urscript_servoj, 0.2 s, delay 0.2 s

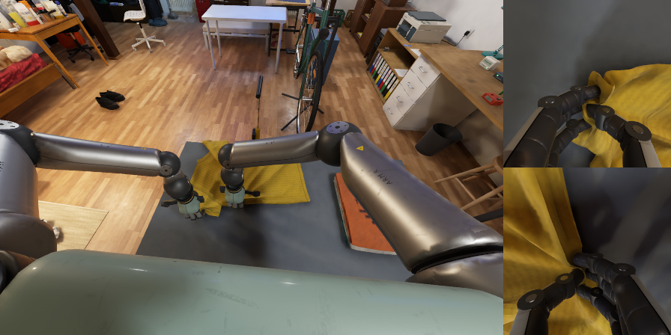R joints 78 -7 -112 79 -68 -8 -3, 423 97 29, 0 0 -100, -100 0 0, 0, tips 0 -13 143, 23 -7 143, 0 4 148, -23 -8 143. L joints 83 52 -122 120 -58 -22 -18, 368 260 33, 1 0 -100, 98 18 1, 0, tips 0 8 143, 23 7 143, 0 -10 147, -23 2 144. Torso joints 798. Base. Head 5 55. Camera 127 9 734, 57 5 -82, 9 -100 0
servoj([1.3581, -0.1251, -1.9510, 1.3782, -1.1840, -0.1433, -0.0505]) # right
rq_move(255) # right
set_thumb([0.000, -0.013, 0.143]) # right
set_index([0.023, -0.007, 0.143]) # right
set_middle([0.000, 0.004, 0.148]) # right
set_ring([-0.023, -0.008, 0.143]) # right
servoj([1.4527, 0.9158, -2.1317, 2.0925, -1.0102, -0.3844, -0.3064]) # left
rq_move(255) # left
set_thumb([0.000, 0.008, 0.143]) # left
set_index([0.023, 0.007, 0.143]) # left
set_middle([0.000, -0.010, 0.147]) # left
set_ring([-0.023, 0.002, 0.144]) # left
set_torso([0.798])
set_base([0.000, 0.000, 0.0000])
set_head([0.0878, 0.9582])

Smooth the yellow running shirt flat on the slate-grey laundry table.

servoj([1.3575, -0.1253, -1.9515, 1.3770, -1.1837, -0.1430, -0.0511]) # right
set_thumb([0.000, -0.002, 0.138]) # right
set_index([0.023, -0.008, 0.142]) # right
set_middle([0.000, -0.008, 0.143]) # right
servoj([1.4082, 0.9567, -2.1324, 2.1984, -1.0214, -0.4767, -0.0994]) # left
set_thumb([0.000, -0.005, 0.137]) # left
set_middle([0.000, 0.001, 0.143]) # left
set_ring([-0.023, 0.005, 0.142]) # left
